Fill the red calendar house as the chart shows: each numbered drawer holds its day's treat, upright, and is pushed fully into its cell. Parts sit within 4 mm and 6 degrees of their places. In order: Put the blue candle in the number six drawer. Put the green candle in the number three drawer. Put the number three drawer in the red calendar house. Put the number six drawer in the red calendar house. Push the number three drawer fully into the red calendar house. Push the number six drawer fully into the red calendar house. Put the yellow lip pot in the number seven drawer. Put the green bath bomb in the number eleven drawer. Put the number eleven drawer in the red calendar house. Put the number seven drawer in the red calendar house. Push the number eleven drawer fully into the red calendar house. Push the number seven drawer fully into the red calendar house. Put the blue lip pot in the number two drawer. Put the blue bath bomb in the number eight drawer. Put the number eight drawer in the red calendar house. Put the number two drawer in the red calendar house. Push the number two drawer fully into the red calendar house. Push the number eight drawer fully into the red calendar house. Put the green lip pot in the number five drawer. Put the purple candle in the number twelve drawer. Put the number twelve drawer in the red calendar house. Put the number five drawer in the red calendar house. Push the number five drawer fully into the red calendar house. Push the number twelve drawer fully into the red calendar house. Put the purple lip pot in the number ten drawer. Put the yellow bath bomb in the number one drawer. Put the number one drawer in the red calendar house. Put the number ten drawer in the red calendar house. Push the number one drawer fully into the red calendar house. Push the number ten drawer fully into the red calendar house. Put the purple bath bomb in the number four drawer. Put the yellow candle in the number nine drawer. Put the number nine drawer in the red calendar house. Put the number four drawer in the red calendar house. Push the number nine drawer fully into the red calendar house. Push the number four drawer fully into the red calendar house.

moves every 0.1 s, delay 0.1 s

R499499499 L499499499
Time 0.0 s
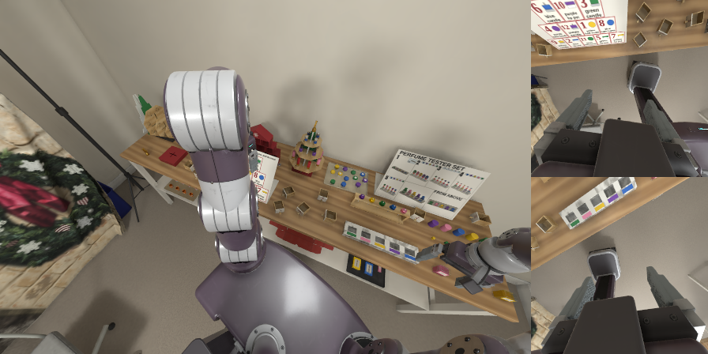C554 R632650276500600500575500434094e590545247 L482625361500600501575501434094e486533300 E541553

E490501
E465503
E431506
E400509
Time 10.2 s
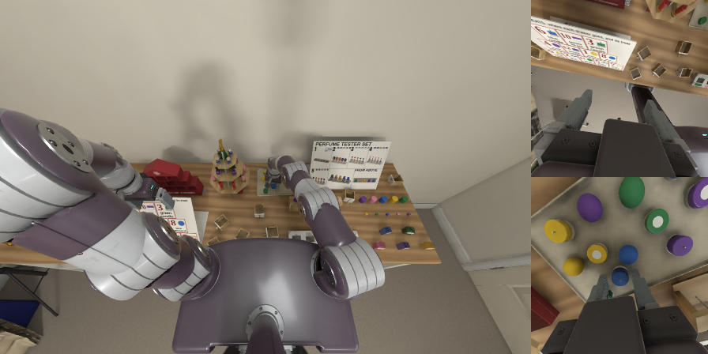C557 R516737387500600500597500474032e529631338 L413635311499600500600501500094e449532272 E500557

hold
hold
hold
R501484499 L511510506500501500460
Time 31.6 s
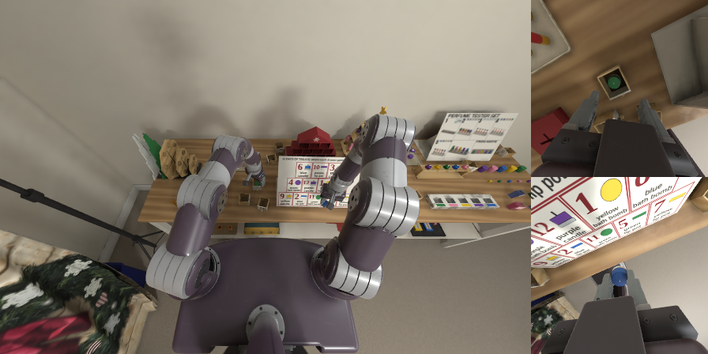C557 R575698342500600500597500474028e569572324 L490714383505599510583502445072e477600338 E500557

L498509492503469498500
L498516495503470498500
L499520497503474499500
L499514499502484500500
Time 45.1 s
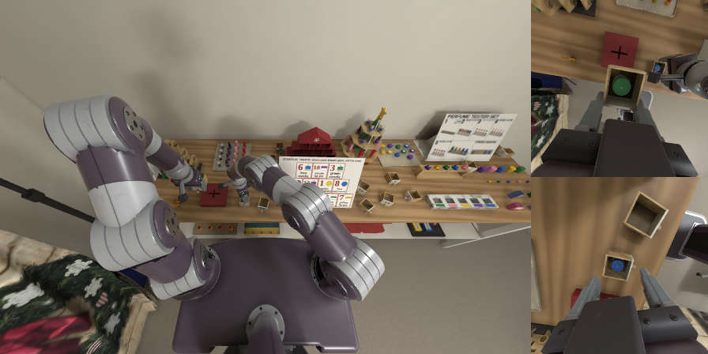C557 R474716361504600502544501410072e502607323 L431664344500599517600500499052e443547302 E500557

R501498490503469497500
R501499489502469497500
R501499489502469497500
R501500489503469497500
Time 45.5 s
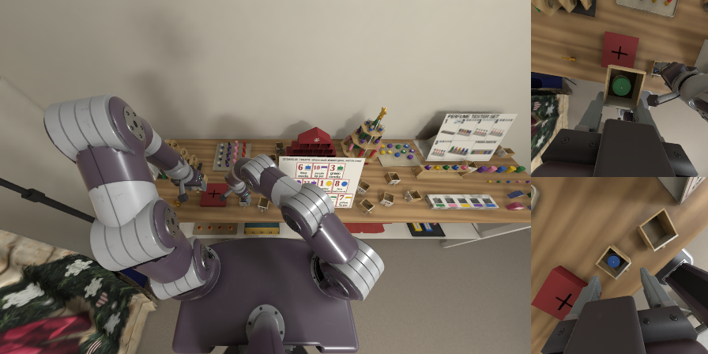C557 R474715357505599509580501440072e500603320 L431664344500599517600500499052e443547302 E500557

R500503491503469498500e494495496 Le500500499
R500509492503470498500
R501517495503471499500 L501499499
R501521497503474499500
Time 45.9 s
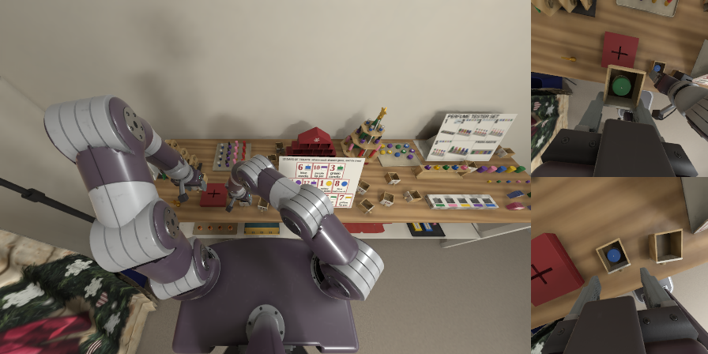C557 R474718354503599515598500481072e498601318 L431664344500598517600500499052e443547302 E500557

R500514499502485500500
R500504499501495500500
hold
R501499499500500500500
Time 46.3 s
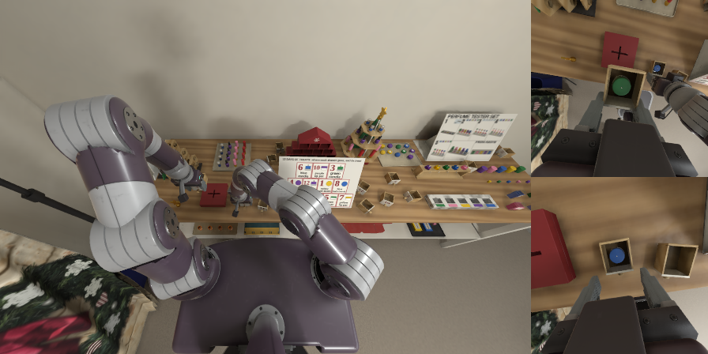C557 R474723354501598518600499500072e497606318 L431664344500599517600500499052e443547301 E500557

R501499499
hold
hold
hold
R502508501500501501500
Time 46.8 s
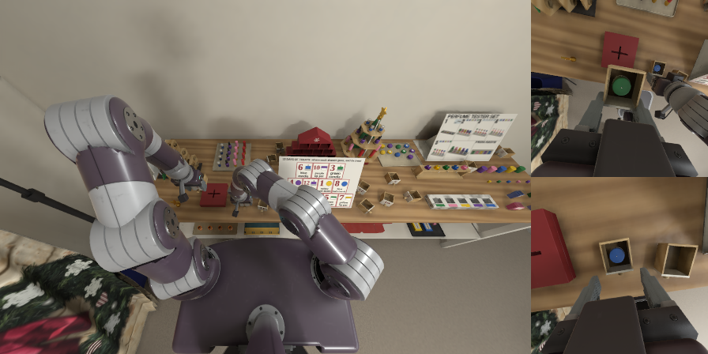C557 R474723354501598517600499500072e497606318 L431664344500599517600500499052e443547301 E500557

R502517503
R502521504
R501519503
R501511501
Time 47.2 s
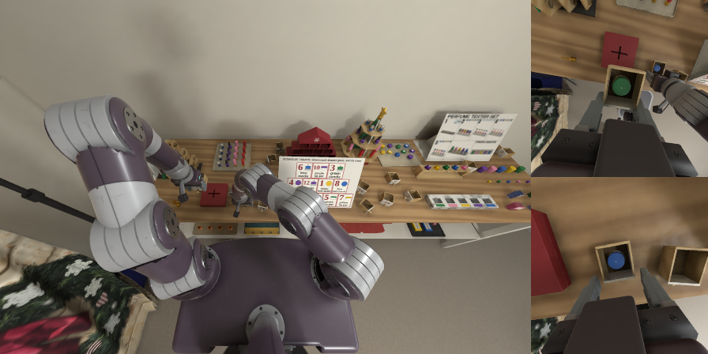C557 R474730355500599517600500499072e498612319 L431664344500599517600500499052e443547301 E500557

R501503500
hold
R501499499500500500460
R501499499500500500460
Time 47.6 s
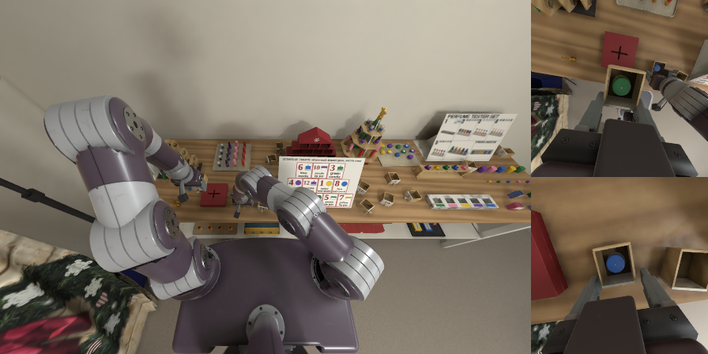C557 R474732355500598517600500499072e498615319 L431664344500599517600500499052e443547301 E500557

R501499499500500501460
R501499499500500501490
R501499500500500500490
R500499499500500500490
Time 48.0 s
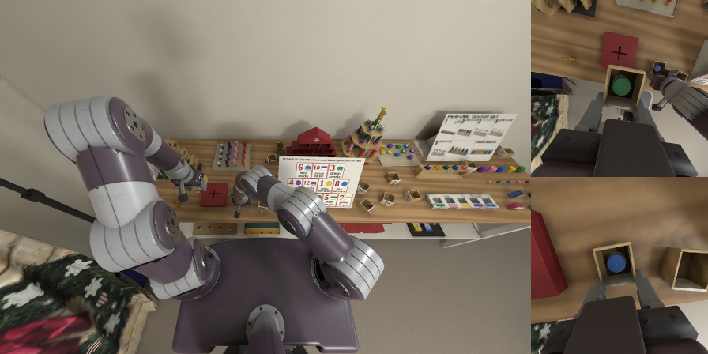C557 R474732355500599517600500499052e498615319 L431664344500599517600500499052e443547301 E500557

R500499499
hold
hold
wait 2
R501488499
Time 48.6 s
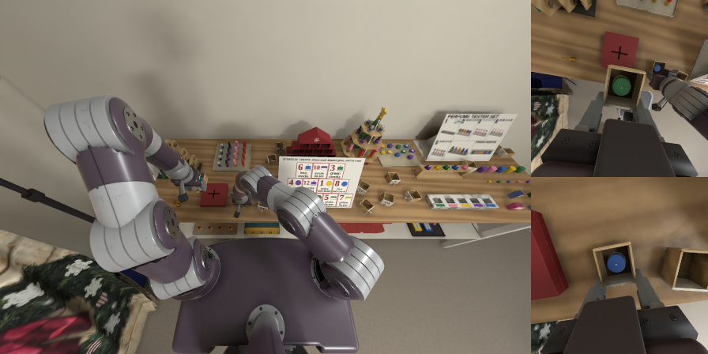C557 R474732355500599517600500499052e498615319 L431664344500599517600500499052e443547301 E500557

R501476499501500499500
R502467499
R504464498
R509463500
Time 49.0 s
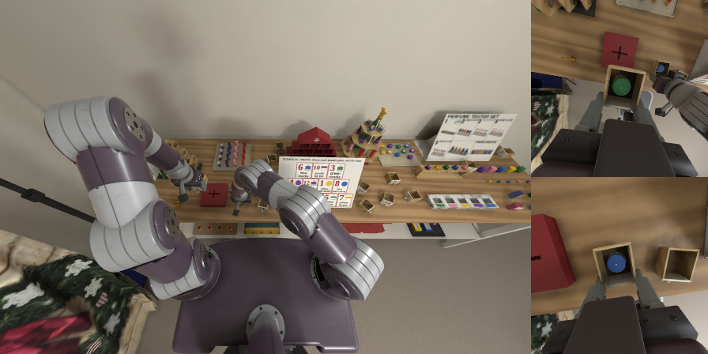C557 R474723355500598518600500499052e498607319 L431664344500599517600500499052e443547301 E500557

R516464501
R523468502
R527470503
R528471503
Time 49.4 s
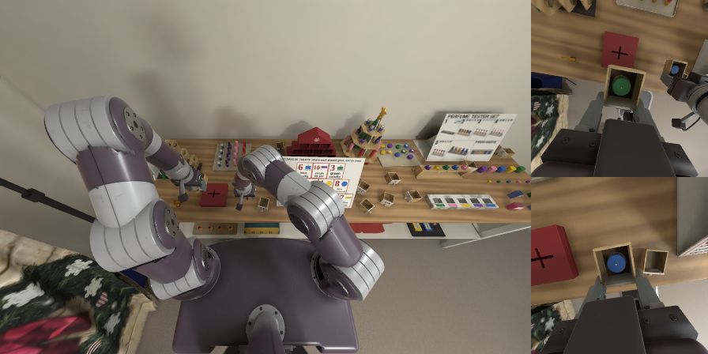C557 R481708356500598518600500499052e502592319 L431664344500599517600500499052e443547301 E500557

R529470504
R529470504
R528471503
R529471503
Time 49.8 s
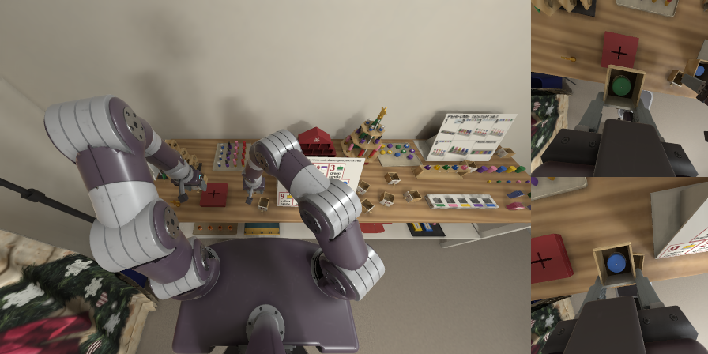C557 R492696358500598518600500499052e510580319 L431664344500599517600500499052e443547301 E500557

R529471503
R529471503
R528470504
R528470504
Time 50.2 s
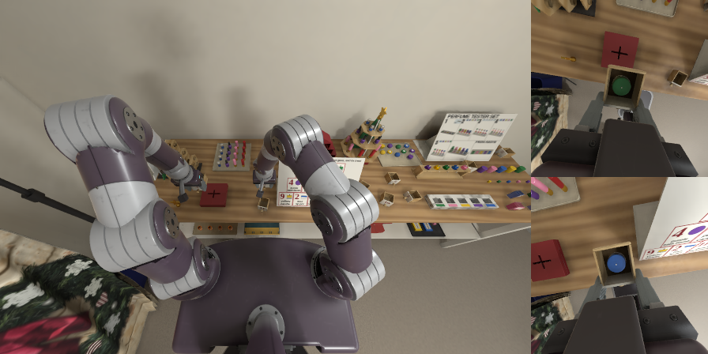C557 R502686360500598518600500499052e519569318 L431664344500599517600500499052e443547301 E500557

R529471504
R529471503
R528471503
R529471504
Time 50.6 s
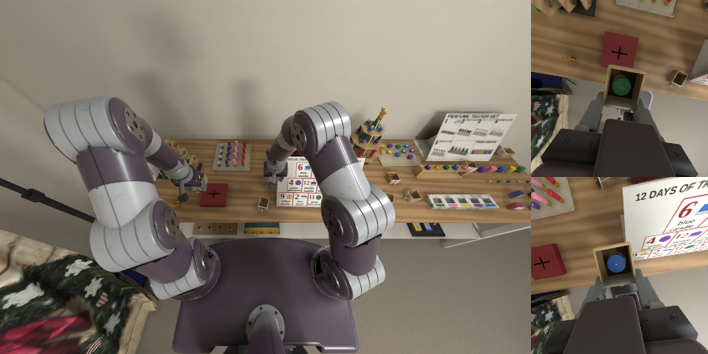C557 R515673362500598518600500499052e528559315 L431664344500599517600500499052e443547301 E500557

R531473503
R533475503
R534478502
R537482501
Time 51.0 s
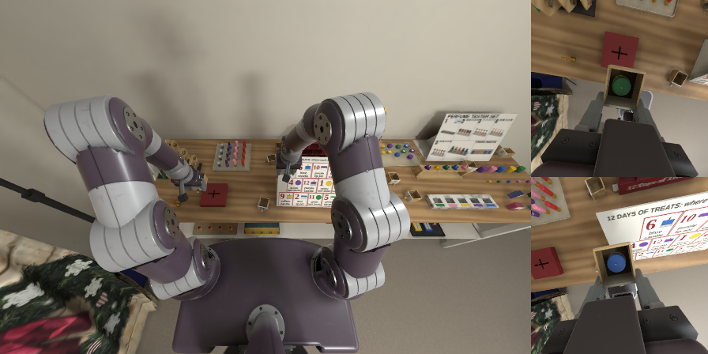C557 R527662363500598518600500499052e537551311 L431664344500599517600500499052e443547301 E500557

R538486500
R539490500
R540494499
R541497499
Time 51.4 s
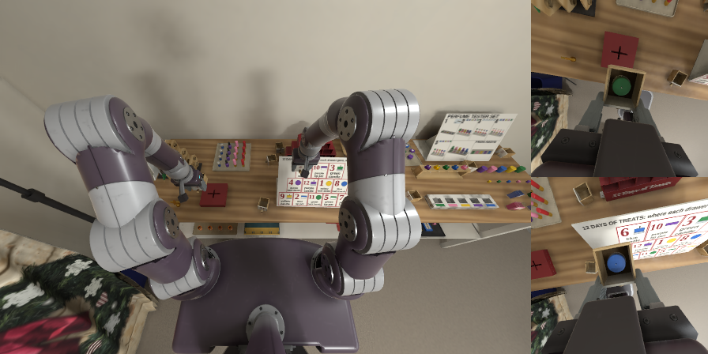C557 R543657364500598518600500499052e545548308 L431664344500599517600500499052e443547302 E500557

R541498498
R541498498
R540499498
R538499498
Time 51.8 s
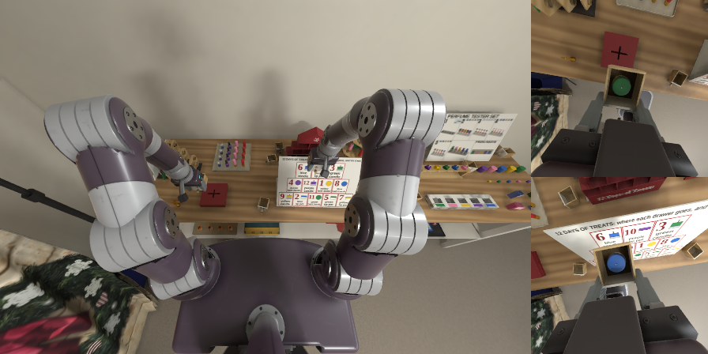C557 R559656363500598518600500499052e553547307 L431664344500599517600500499052e443547301 E500557

R534499498
R521499499
hold
R501499499
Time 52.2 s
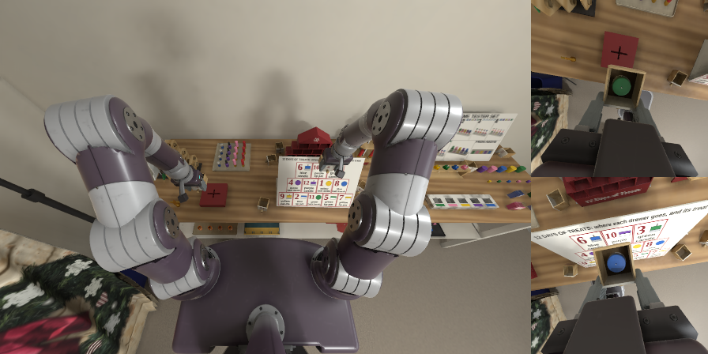C557 R570657363500598518600500499052e559548307 L431664344500599517600500499052e442547301 E500557

hold
hold
hold
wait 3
B501497500
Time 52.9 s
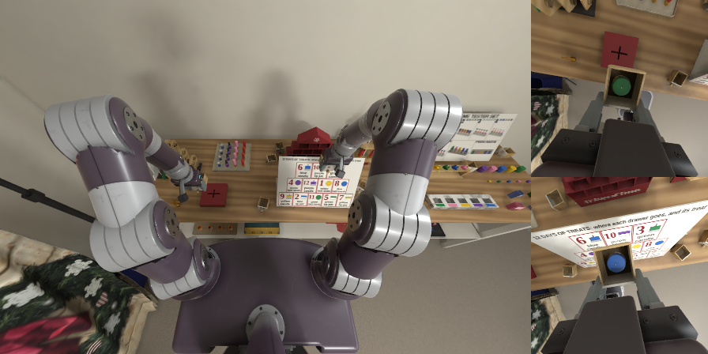C557 R570656363500598518600500499052e560548307 L431664344500599517600500499052e442547302 E500557

B504490500
R501500499 B508479500
B511467500
B515457500
